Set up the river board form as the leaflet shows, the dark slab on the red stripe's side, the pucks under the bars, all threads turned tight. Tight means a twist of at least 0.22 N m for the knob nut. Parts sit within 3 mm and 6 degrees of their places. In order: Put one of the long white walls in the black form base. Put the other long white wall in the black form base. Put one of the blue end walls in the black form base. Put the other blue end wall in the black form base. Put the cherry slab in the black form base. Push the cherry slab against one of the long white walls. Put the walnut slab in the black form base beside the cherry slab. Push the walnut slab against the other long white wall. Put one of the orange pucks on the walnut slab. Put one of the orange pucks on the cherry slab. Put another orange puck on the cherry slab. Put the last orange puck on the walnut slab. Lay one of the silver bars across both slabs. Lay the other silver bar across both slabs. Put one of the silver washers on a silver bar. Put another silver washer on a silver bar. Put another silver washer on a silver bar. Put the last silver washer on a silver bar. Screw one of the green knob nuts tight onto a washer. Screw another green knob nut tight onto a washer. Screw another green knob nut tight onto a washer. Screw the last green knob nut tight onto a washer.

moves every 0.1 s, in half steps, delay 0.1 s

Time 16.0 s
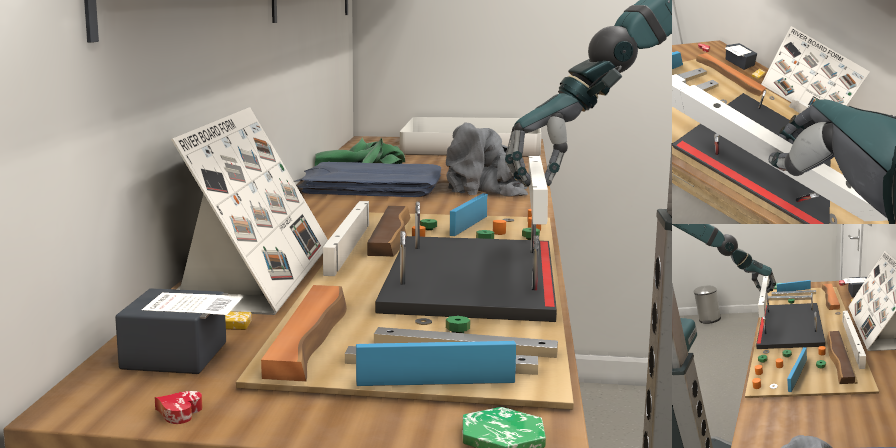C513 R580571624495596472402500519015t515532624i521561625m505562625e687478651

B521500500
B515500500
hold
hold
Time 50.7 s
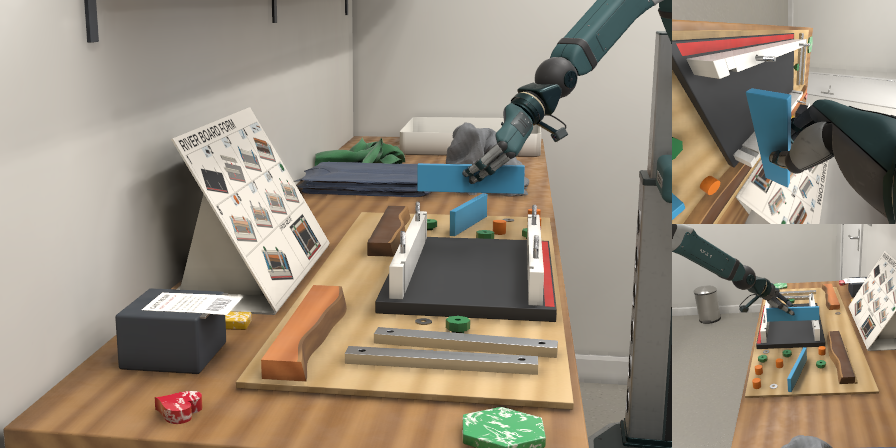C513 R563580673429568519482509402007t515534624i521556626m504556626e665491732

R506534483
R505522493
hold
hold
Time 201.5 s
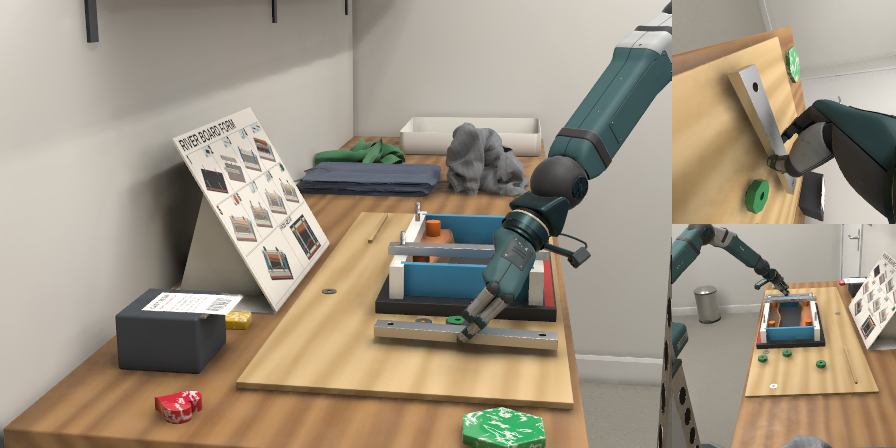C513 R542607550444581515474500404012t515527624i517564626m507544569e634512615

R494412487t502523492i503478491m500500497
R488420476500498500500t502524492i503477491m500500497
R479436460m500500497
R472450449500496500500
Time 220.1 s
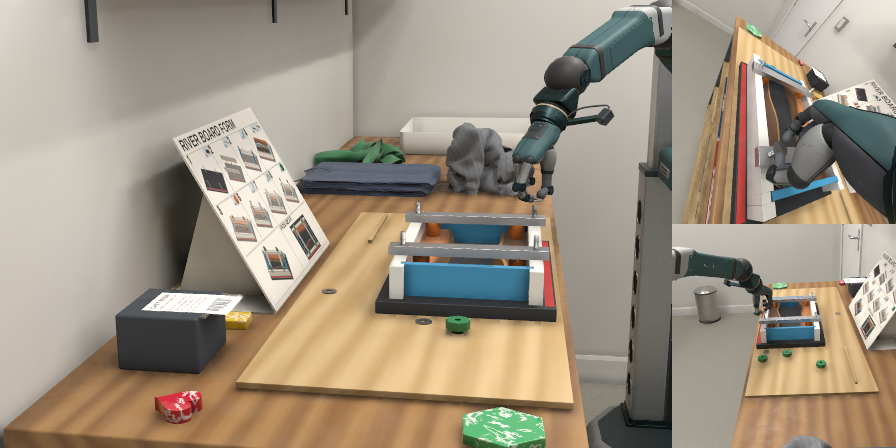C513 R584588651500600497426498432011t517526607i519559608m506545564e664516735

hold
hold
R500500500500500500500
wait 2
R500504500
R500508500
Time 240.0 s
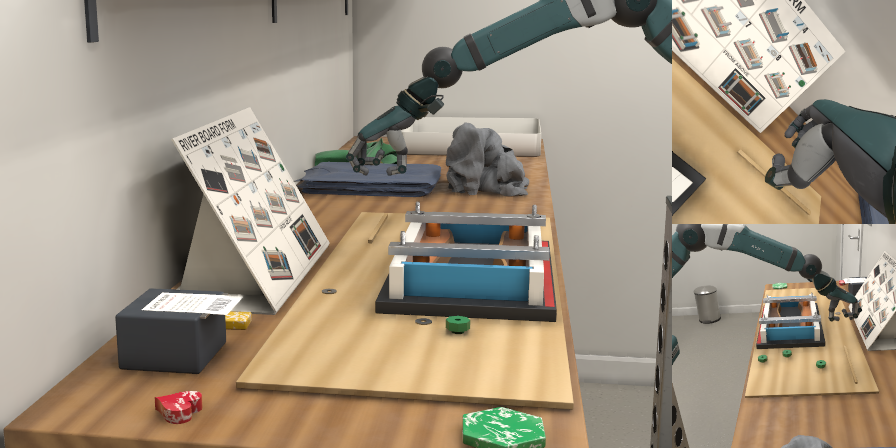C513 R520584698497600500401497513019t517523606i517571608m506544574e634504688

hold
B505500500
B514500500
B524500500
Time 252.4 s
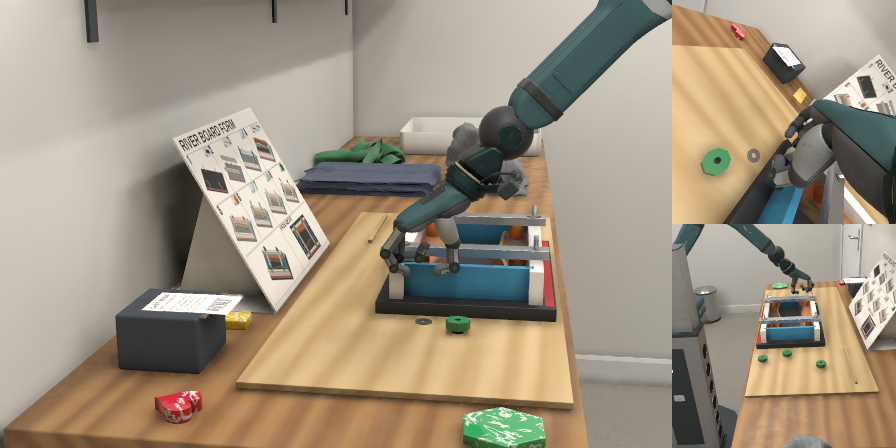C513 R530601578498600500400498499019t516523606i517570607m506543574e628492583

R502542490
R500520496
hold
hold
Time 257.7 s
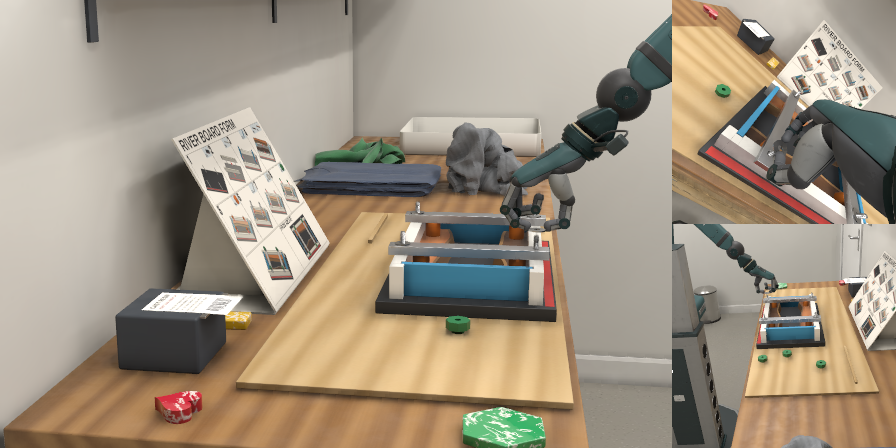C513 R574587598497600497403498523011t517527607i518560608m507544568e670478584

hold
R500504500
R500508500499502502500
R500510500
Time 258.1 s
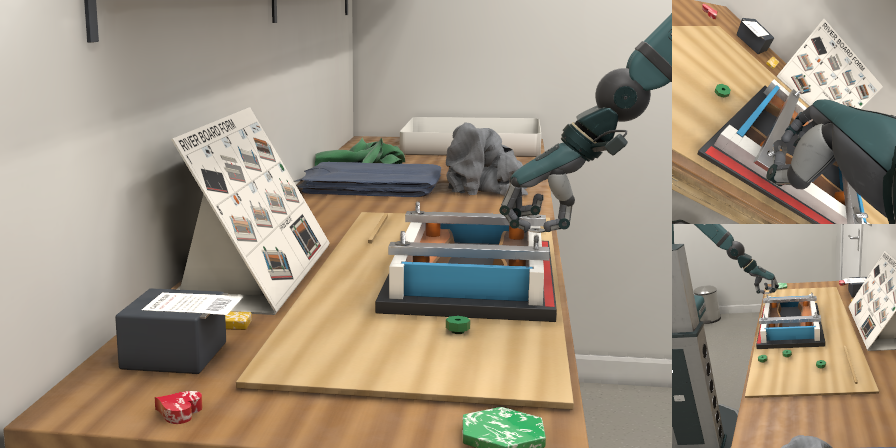C513 R574588598497600497403498524011t517527607i518560608m507544568e669478584

R502510501
R502508501500502500500
hold
hold
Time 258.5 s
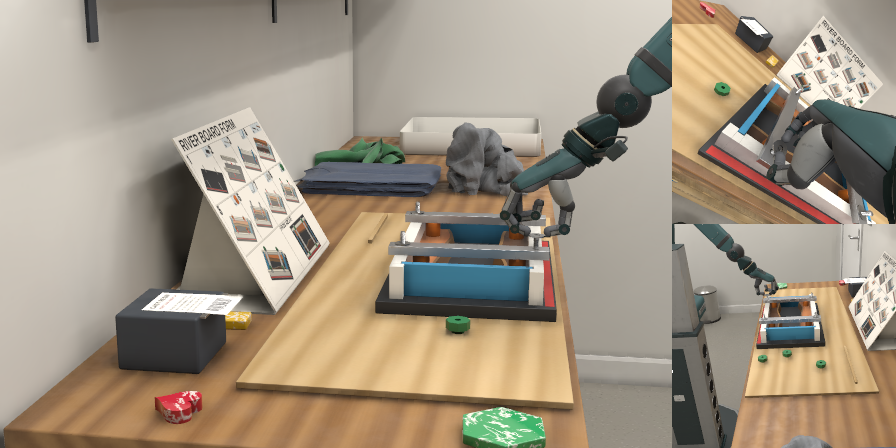C513 R574590598496600496403498525011t517527607i518560608m507544568e668478584

R500500500500500500500
hold
R500502500
R500506500
R500510500
R500512500
R500512500
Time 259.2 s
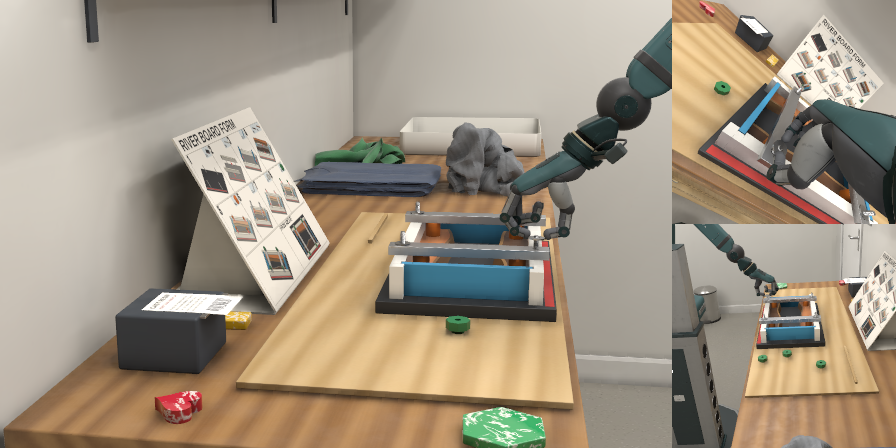C513 R574591598496600496403497525011t517527607i518560608m507544568e667478584

R500510500
R500510500
R500510500
R500508500
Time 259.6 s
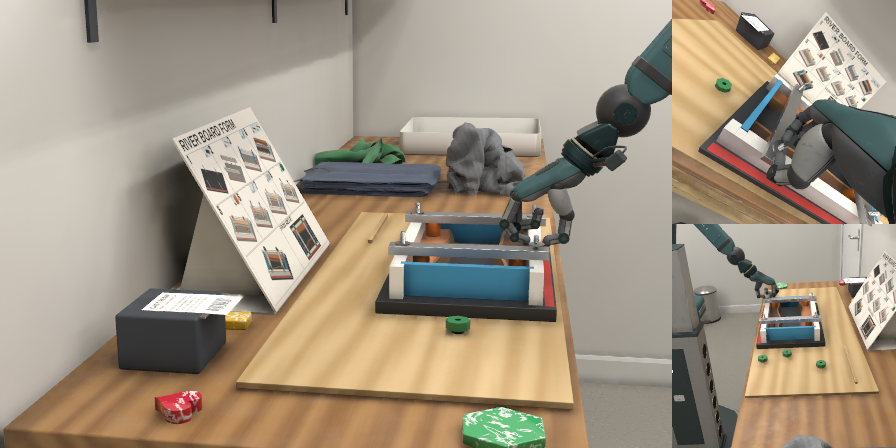C513 R574593598496600496403498525011t517527607i518560608m507544568e665478585

hold
hold
Ri500498499
Ri500499500
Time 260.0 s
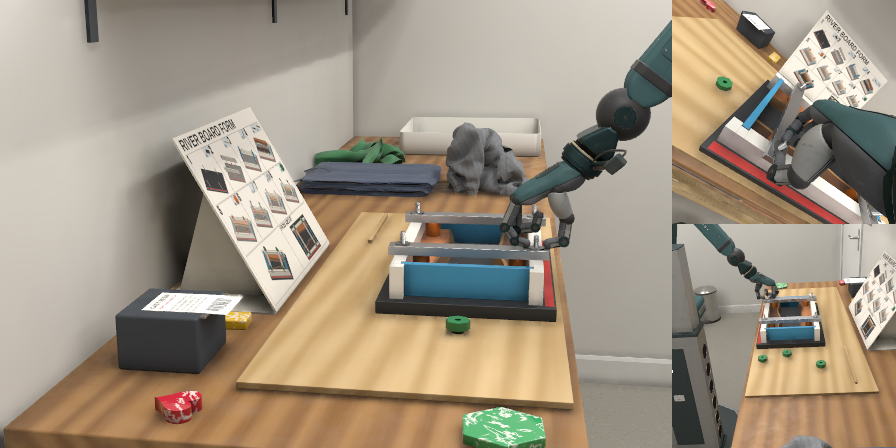C513 R574594598497600496403498525011t517527607i518560608m507544568e664479585

Rt500499500i500501500
Rt500496501i500503500
Rt499494500i499506500
Rt500495501i499510500m500499503
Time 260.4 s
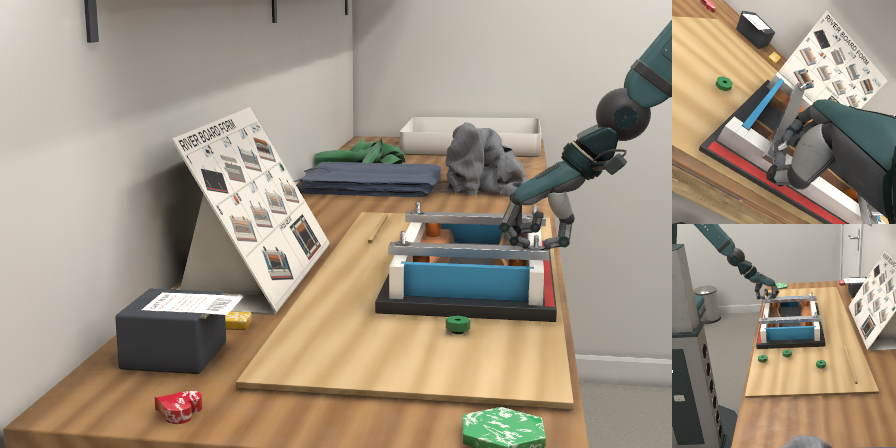C513 R574594598496600496403498525012t517526607i518561608m507544568e664479585

Rt500497500m500499505
Rt500499499
R500498500m500500503
R500486500t500501499m500500502
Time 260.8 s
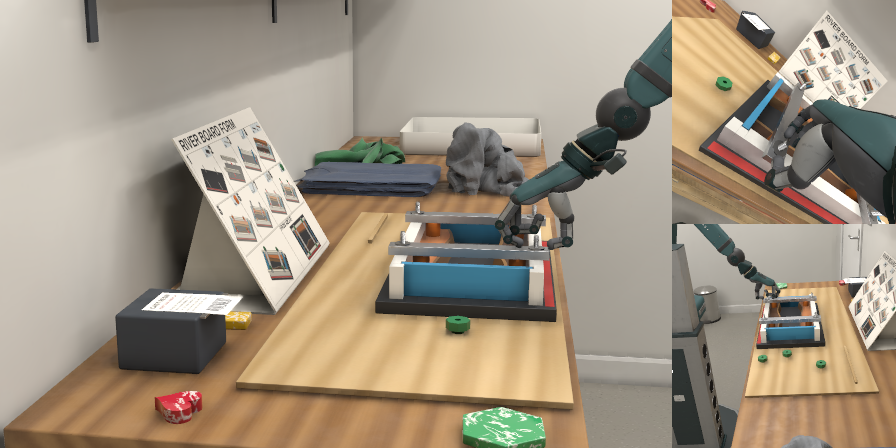C513 R574594598497600496403498525021t517521607i517570608m507543572e664479585

R500470500t500502500
R501456498
R500450500
R500454500
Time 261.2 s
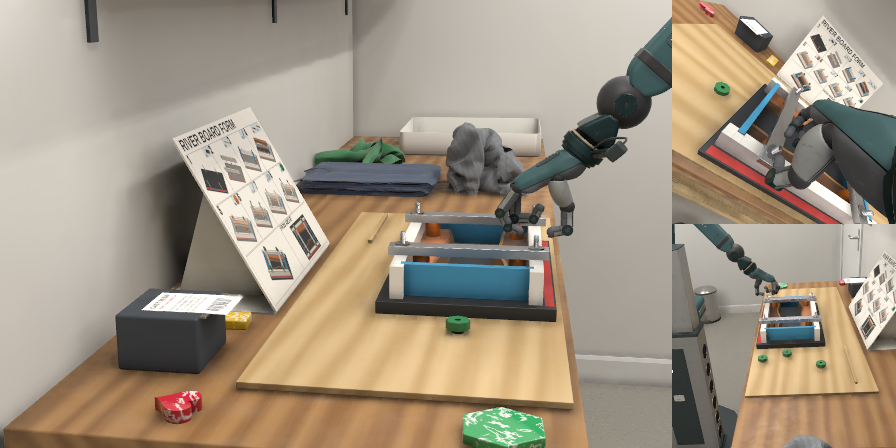C513 R574589598496600496403497525020t517522606i517571608m507543574e669478584

R500460500
R500476500
hold
hold
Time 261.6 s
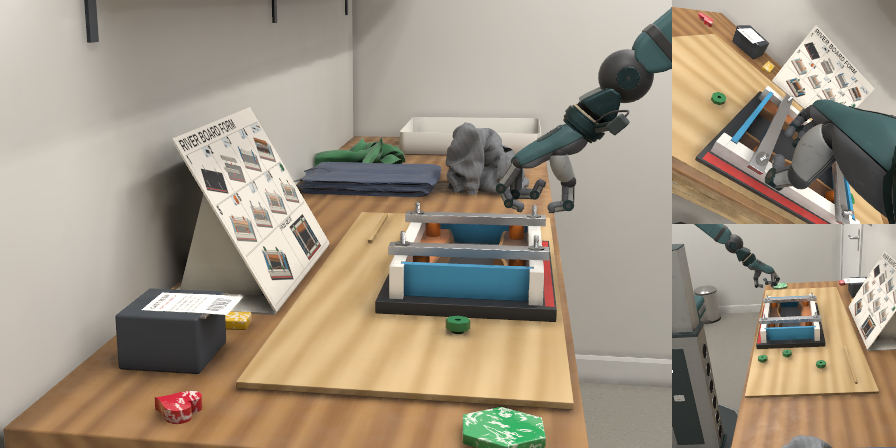C513 R574580598496600496403497525019t517523606i517571608m507543574e675478583

hold
hold
Rt501498504i499504505
Rt501490513i497514514
Rt501477517i498527516
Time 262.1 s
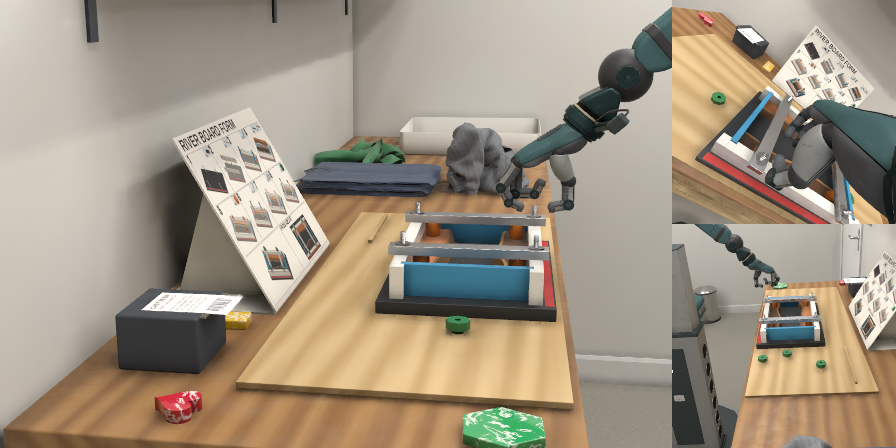C513 R574580598496600496403498525020t517522607i517572609m507543574e675478583

Rt499471513i499529509
Rt499476505
Rt498487500i501508499
Rt499494498
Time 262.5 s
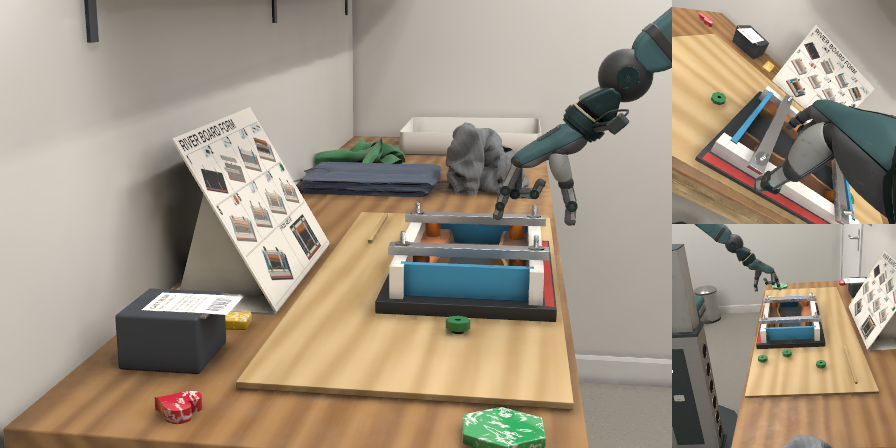C513 R574581598496600496403498525065t517493625i515604624m507543574e675478583

Rt499498499
R497500497t499508501i500495501
R483506483500494500500t499517501i500487501
R466512466503488499500i500488501
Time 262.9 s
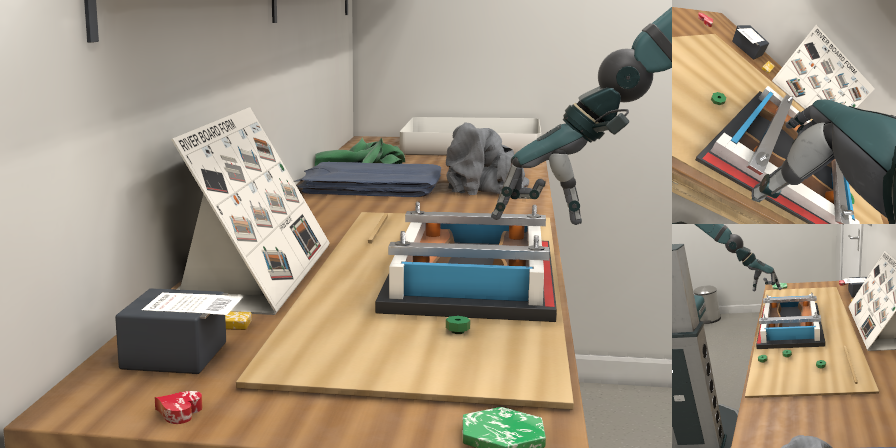C513 R574581598496600496403498525068t516490623i515602625m507543574e675478583

R447518448503480499500t500512500i500492499
R432524431503476499500t500513500i500492499
R423528421503476499500t500508500i500490499
R419530415503476499500t500507500i500489500
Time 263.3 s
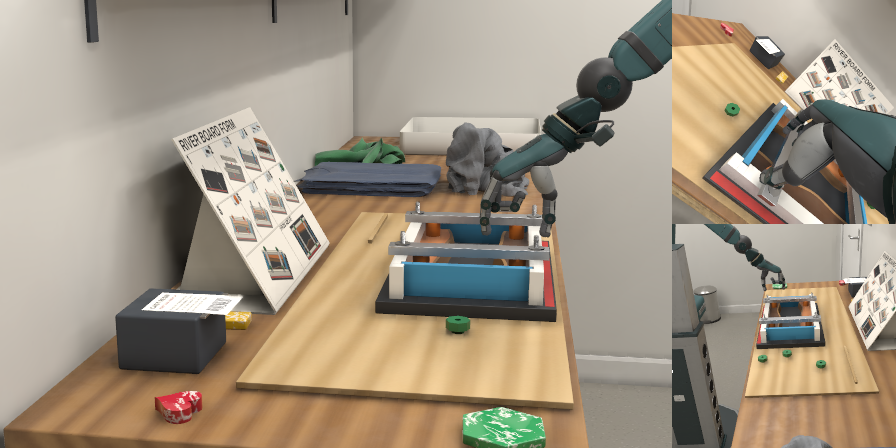C513 R563584588498600497401498512043t515508624i515588625m507543574e663479584

R424530418503478499500t500504500i500495500
R432532425503480499500t500499500i500499500
R446538439502486501500t501508499i501491499m500500499
R460546455500490500500t500501500i500498500m500500501
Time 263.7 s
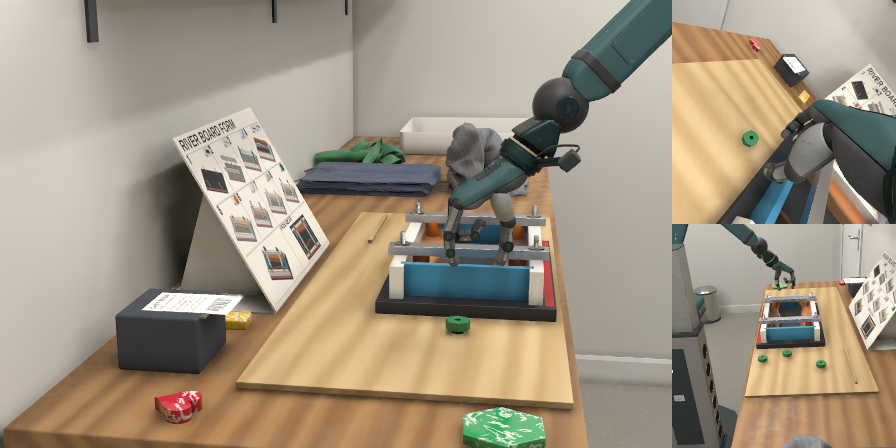C513 R547591572500600500400500495031t515515624i515579625m507543574e645483581

R477548472499494502500t501510499i501489499m500500499
R490544486t499498501i499503501m500500501
R498526493
Rt499495500
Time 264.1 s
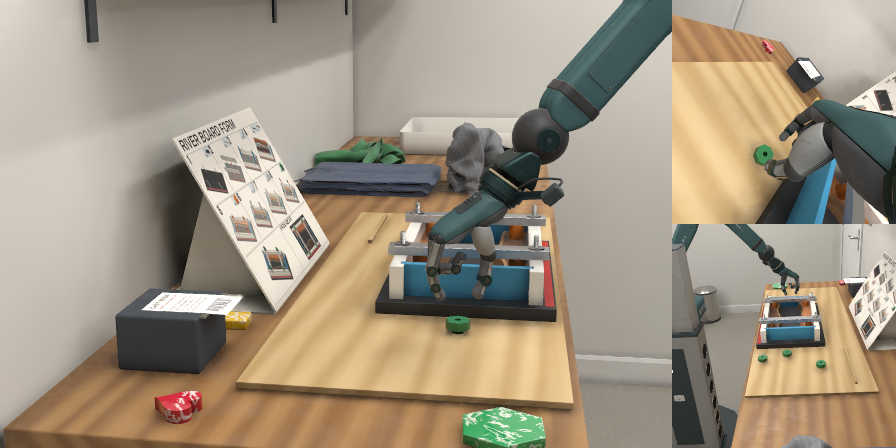C513 R541601566500600500400500490022t516521624i516572625m507543573e634488579

R500502500500500500500t500498500i500502500
R500500500
R500502500
R500520500
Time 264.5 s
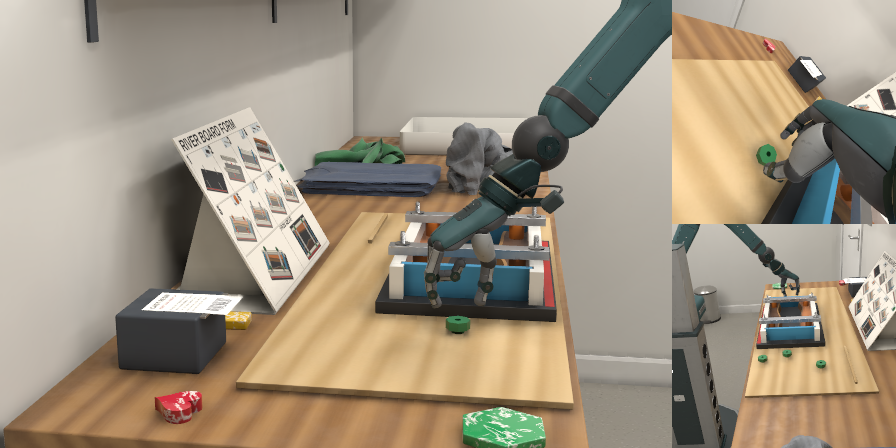C513 R541602565500600500400500490029t515516625i515577626m507543574e633489578

R499538502
R499540502
R500532500
R502516501
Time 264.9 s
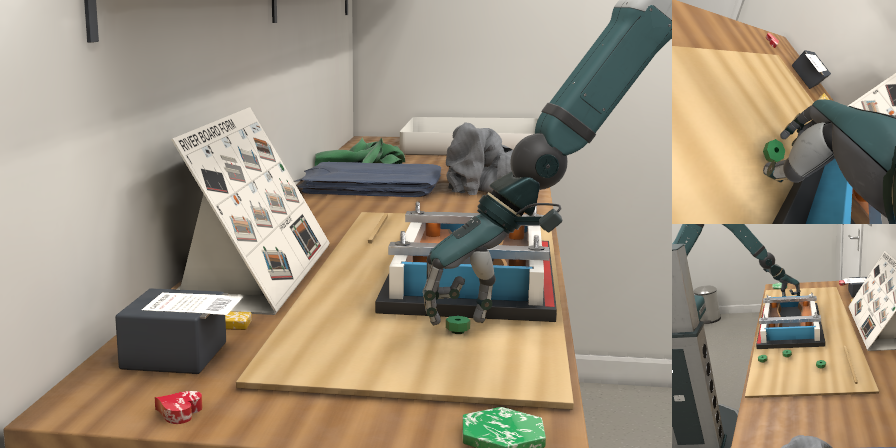C513 R541609565500600500400500490029t515516625i515577626m507543574e629491578

R500506500
R500500500
hold
Rt500506500i500495500
hold
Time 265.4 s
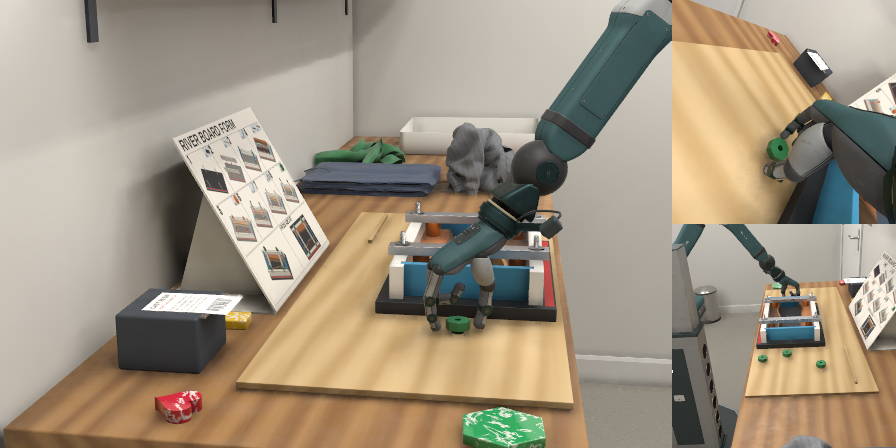C513 R541610565500600500400500490029t515517625i515577626m507543574e628492578

Rt500506500i500494500
Rt500505500i500494500
Rt500505500i500494500
Rt500505500i500494500
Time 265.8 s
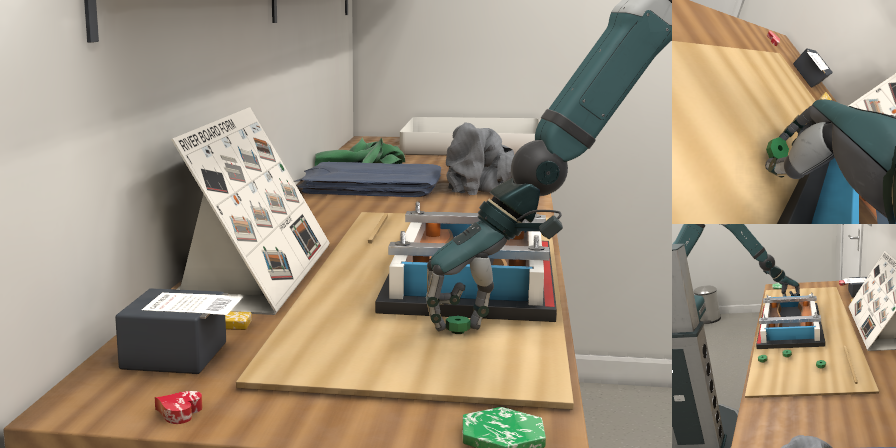C513 R541610565500600500400500490018t515524625i515570626m507543574e628492578

Rt500502499i500497499
Rt501507498i501493498m500500498
Rt501512497i502488497m500500497
Rt501514497i502487497m500500497
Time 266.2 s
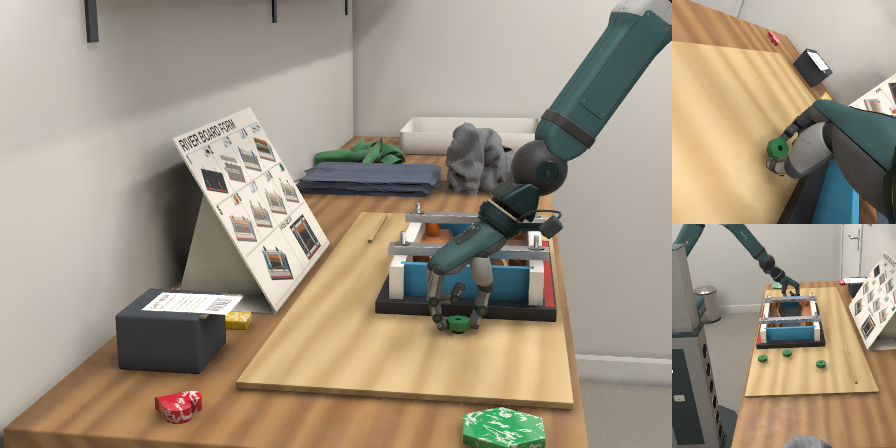C513 R541610565500600500400500490016t515525624i515568625m507543573e628492578

R500496500m500500497
R500478500m500500497
R500456500i501487496m500500497
R499434504m500500497
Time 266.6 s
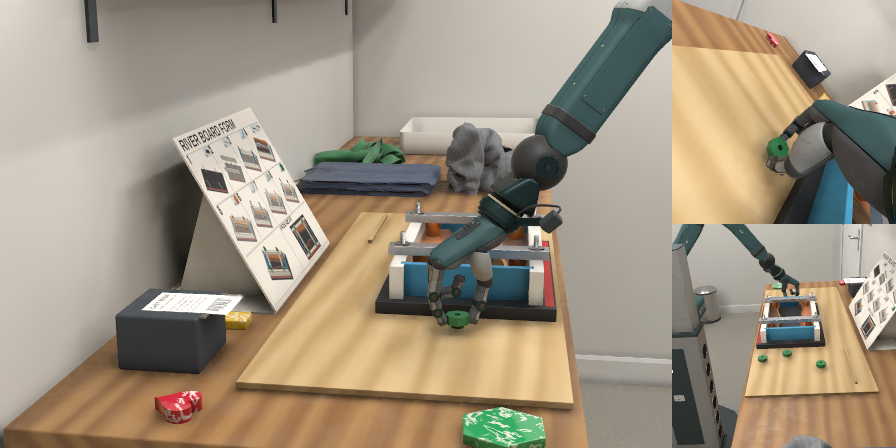C513 R541607565500600500400500490015t515526624i516567625m507543569e629491578

R496420509
R491422524500504500500m500500497
R484432541500508500500
R476446564501514498500m500500497
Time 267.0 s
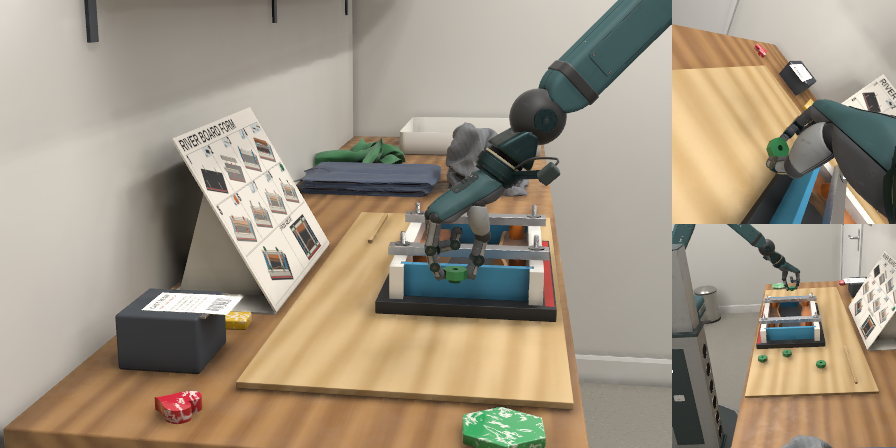C513 R540591569500600500400500492015t515525624i515567625m507544566e638486580

R469458582501518498500
R465468592500518500500
R466474594500518500500m500501499
R468478590500518500500
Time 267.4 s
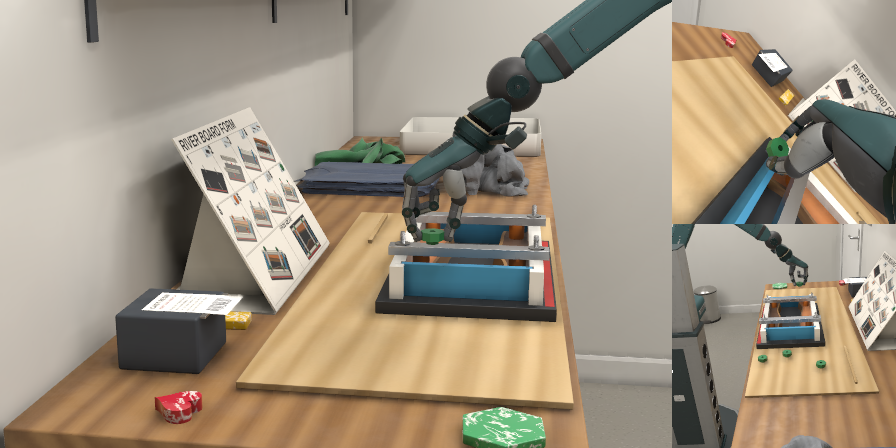C513 R533583586500600500400500505015t515525624i515567625m507544564e639486584

R471482581500514500500
R475488570502512501500
R481496561502510501500
R485510544502508501500
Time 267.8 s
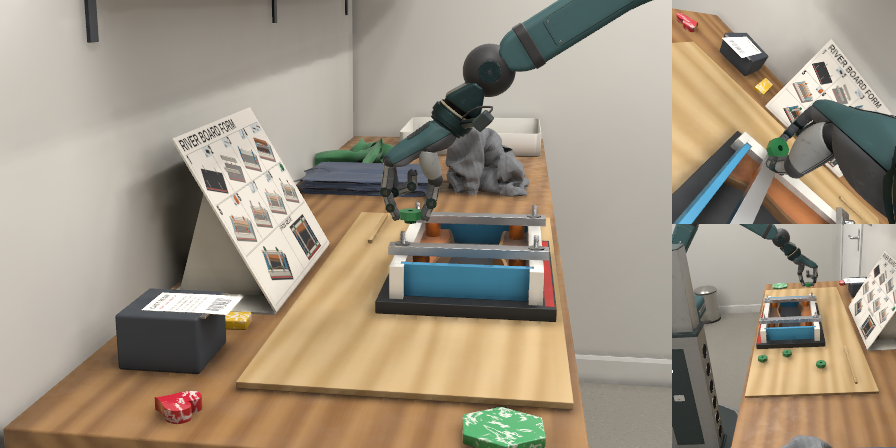C513 R527579602501600500401501515015t515525624i515567625m507544563e635488588

R491520529
R497514514
R500504506
hold
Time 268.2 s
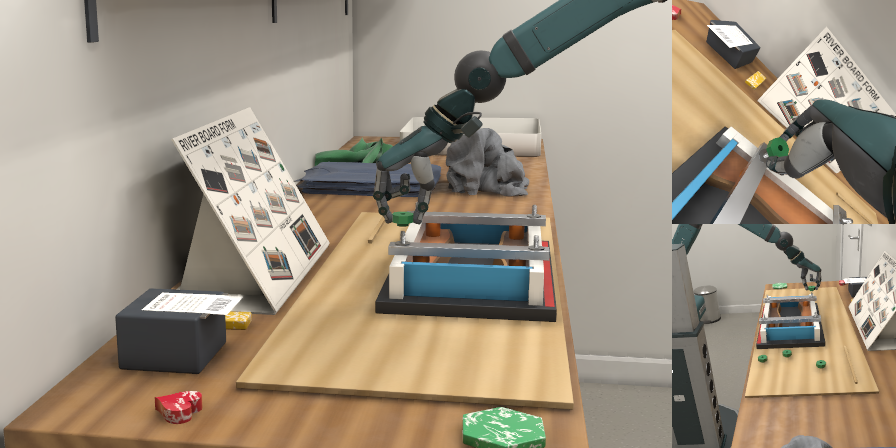C513 R525582607501600500402500518015t515525624i515567625m507544563e632490591

R500500500
hold
hold
R500500500499502502500
R500504500497504501500
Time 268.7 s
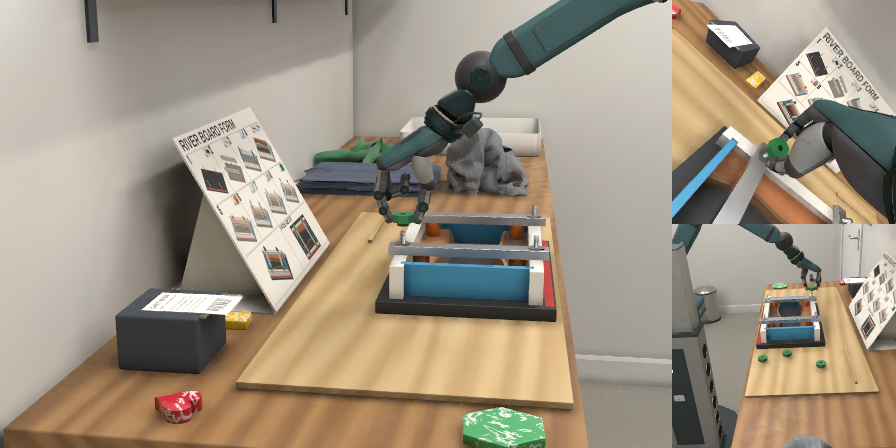C513 R525582607500600500402500518015t515525624i515567625m507544563e632490591

R502506501
R502508501
R500510500
R500510500
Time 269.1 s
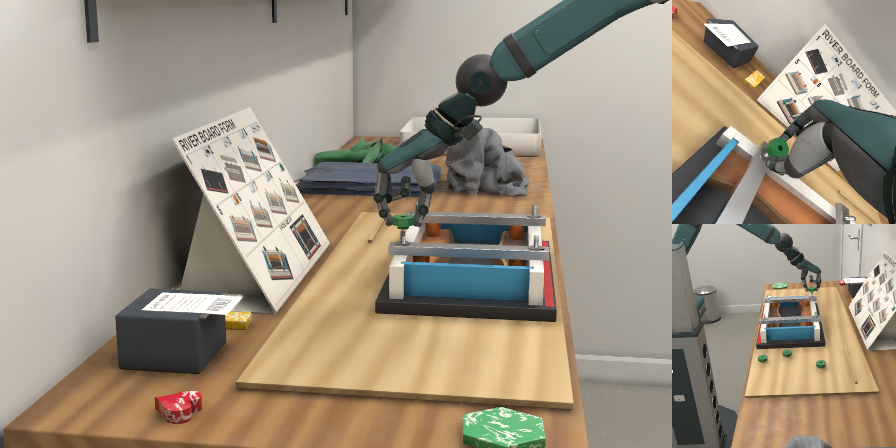C513 R525583607500600499402500520015t515525624i515567625m507544563e631490591

R500510500
R500508500t500513497m500501499
R500508500
R500510500
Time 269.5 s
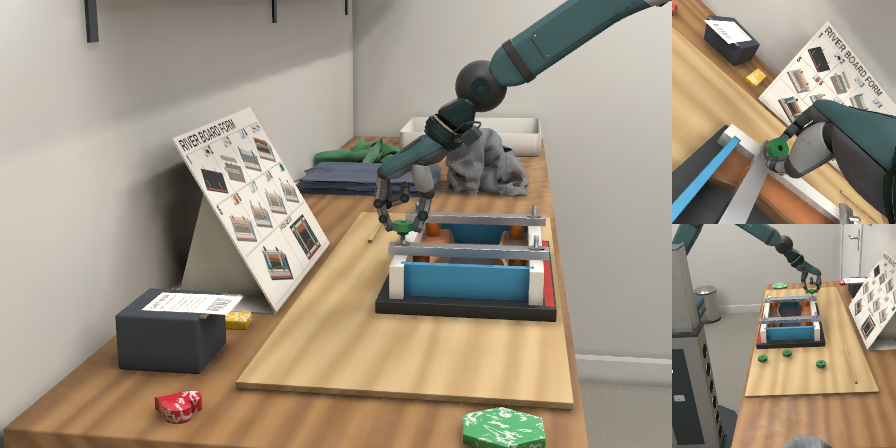C513 R525586607500600499402500520016t515525624i515567625m507545563e631491591

R500510500
R500510500
hold
R500502500
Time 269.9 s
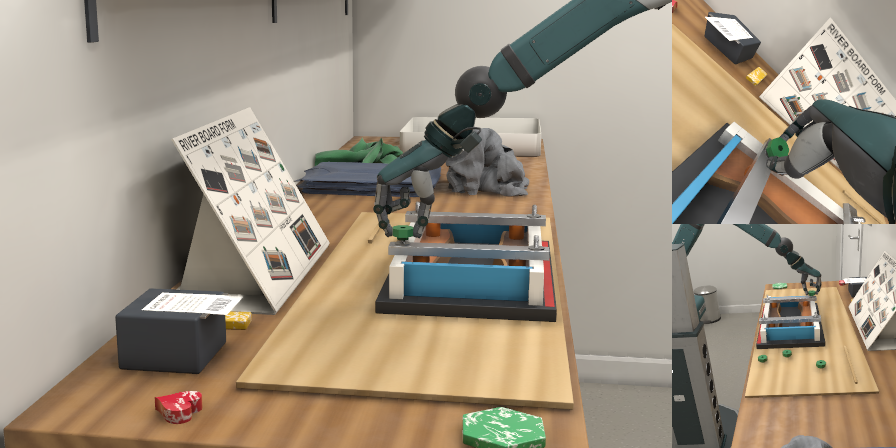C513 R525588607500600499402500520016t515526624i515567625m507545562e630491591

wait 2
R507500498t500507499i501494499
R514500497t500501500i500500501
R517500496t500497500i500501500
R519500495t500493500i500501499
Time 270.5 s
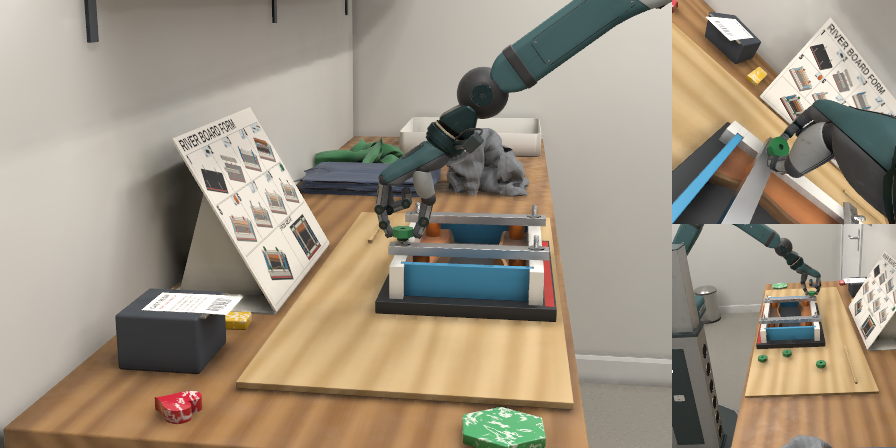C513 R526588607499600499402500520016t515527624i515571626m507545562e630491591

R521502495t500488500i501505499m500499503
R521502495t500478500i501516499m500499506
R521502495t500479500i502518498
R520500499i501515498m500500506
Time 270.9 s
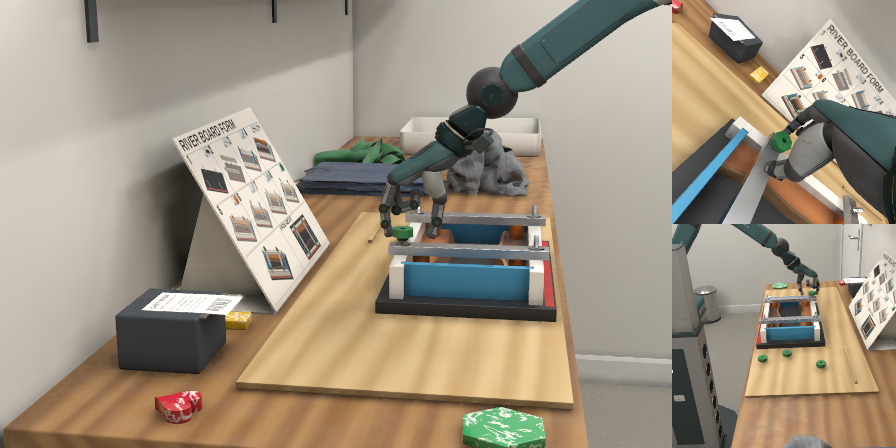C513 R529588606499600499402500520035t515515625i515586626m507544565e633489590

R520500510i501508499m499500506
R523500519500504500500i499498501
R530500516500504500500i499494501m500499503
R536500505i499492502
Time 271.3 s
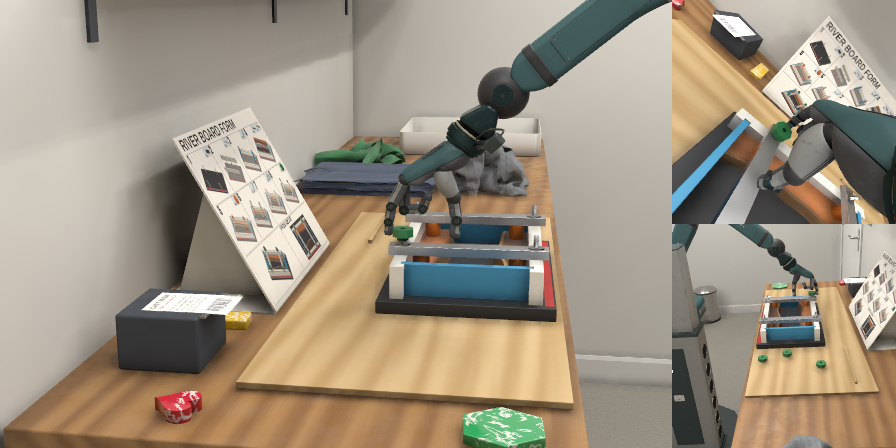C513 R534588608499600500402500521057t515500624i516600624m506544573e636488591

R536500490i500491502
R529500475500496500500i502490502
R514502465501492498500i503491501
R495502462501492498500i504495501
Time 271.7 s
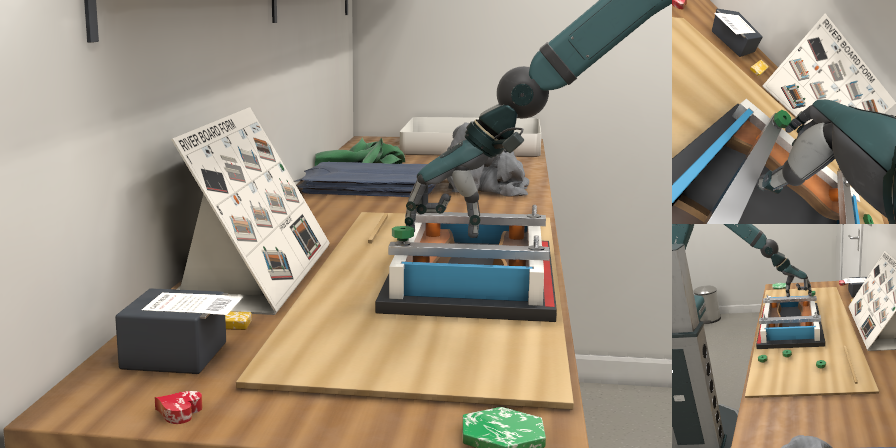C513 R541588607499600499402499521053t515500624i512593625m506543574e641485590

R478502468500492500500i503500500
R468500477500494500500i502503500
R464500493i501507500
R463500507500500500500i500509499
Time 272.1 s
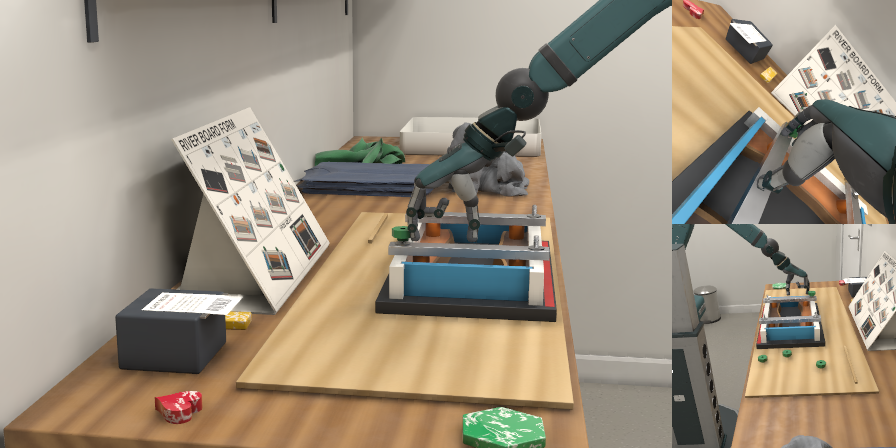C513 R538588601499600500401500516049t515500624i517584626m506543574e639486588

R472500523500504500500i499510499
R485500535500506500500i499510498
R503498537500508500500i496507499
R519498535500508500500
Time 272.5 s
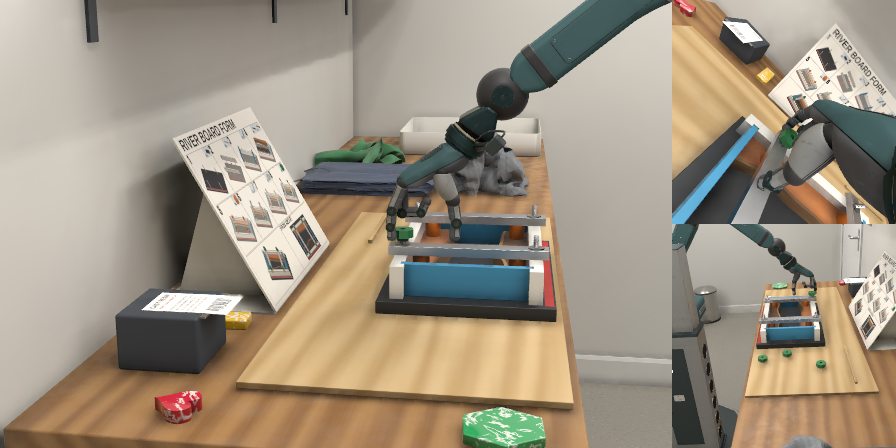C513 R532588604500600500402500518055t515500624i519595625m506543574e635488590

R532500523500506500500i497498500
R536500507i498495501
R535500492500500500500i499492501
R530500477500496500500i501489502
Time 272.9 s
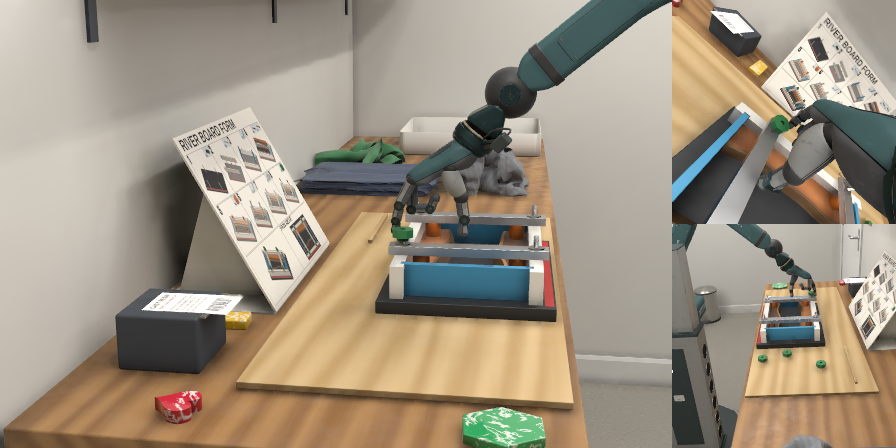C513 R537588609500600500402500522058t515500624i513602623m506543574e638486590

R515502465500494500500i503489502
R497500458500492500500i504492502
R478502464500492500500i504498501
R466502476500492500500i503502500
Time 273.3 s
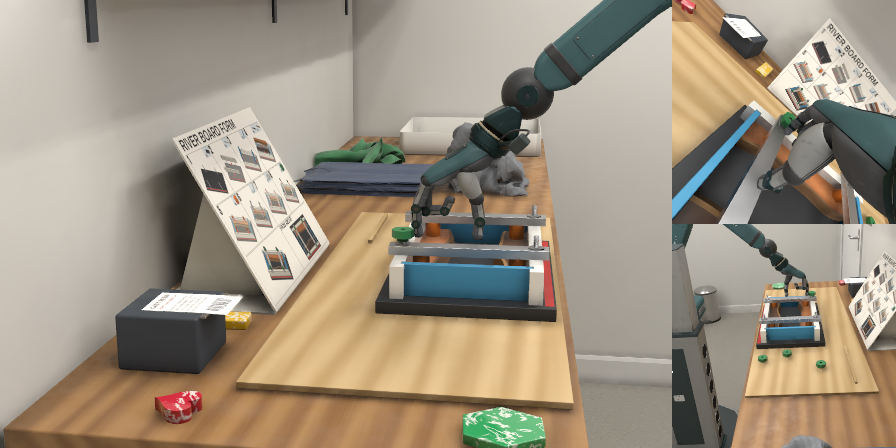C513 R541588603499600499402499519051t515500624i513587626m506543574e641485589

R462500492500496500500i502506500
R463498507500500500500i500509499
R472500523500504500500i499511499
R483500534500506500500i499511499
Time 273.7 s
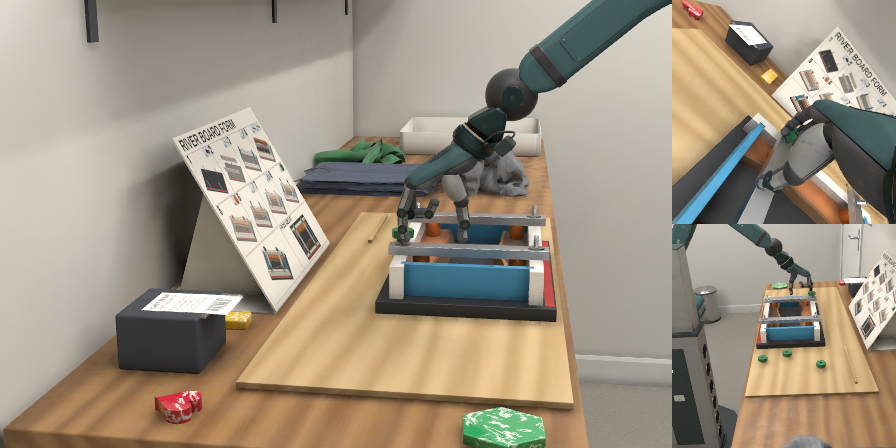C513 R534588601500600500401500516050t515500624i518586626m506543574e636487589

R502500539500508500500i498508499
R519500535500508500500
R531500520i497499500
R536500507i497495500
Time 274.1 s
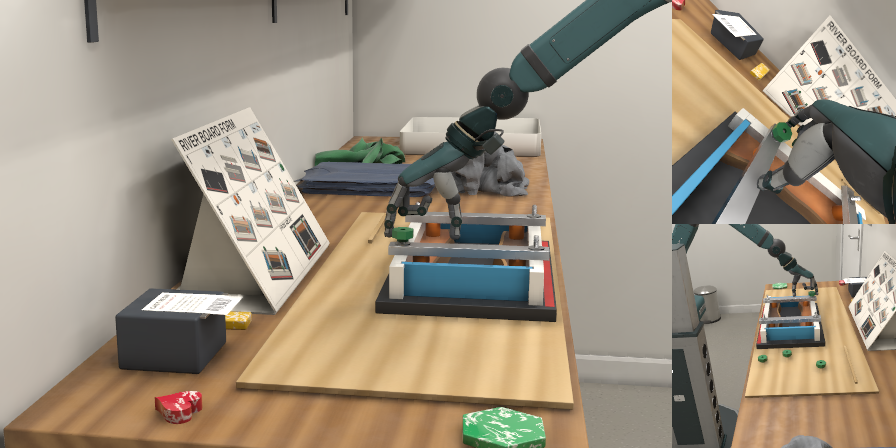C513 R534588608500600499402500521057t515500624i518601624m506543574e636488591

R537500493i497491501
R530498477500496500500i500489502
R514500463500494500500i502489502
R497500458500492500500i504492502
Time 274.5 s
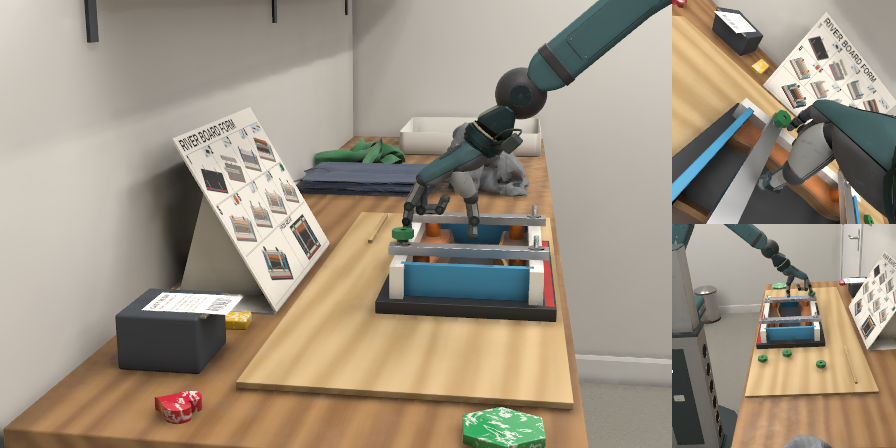C513 R541588607500600500402500521055t515500624i511597624m506543574e641485590

R478502464500492500500i504498501
R466502476500492500500i503503500
R462500492500496500500i502507500
R462500505i501510499
